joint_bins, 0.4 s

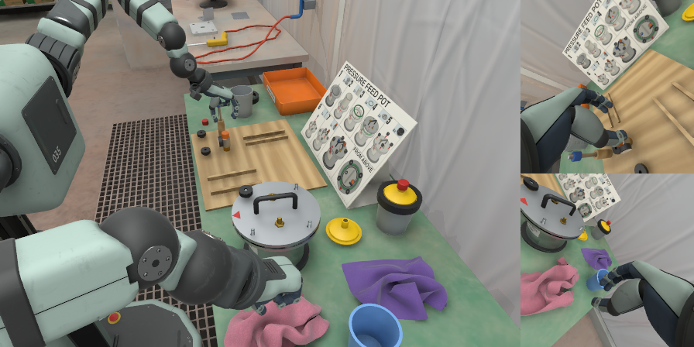R joints 151 70 26 118 42 -3 -71, 469 -312 260, 0 0 -100, 91 42 0, 22, tips 13 22 105, 20 56 105, 5 56 105, -8 34 56. L joints 149 56 9 129 39 27 -23, 436 351 191, -1 0 -100, -96 -28 1, 44, tips 13 -11 104, 20 -68 105, 5 -68 105, -9 -34 55. Torso joints 811. Camera 427 -577 719, 9 77 -63, 99 -14 -3

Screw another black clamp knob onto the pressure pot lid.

127 127 128 127 127 128 128 70 128 128 128 128 128 128 128 128 128 128 128 128 195 120 9 115 44 90 47 142 128 128 128 128 128 128 128 128 128 128 128 128 128
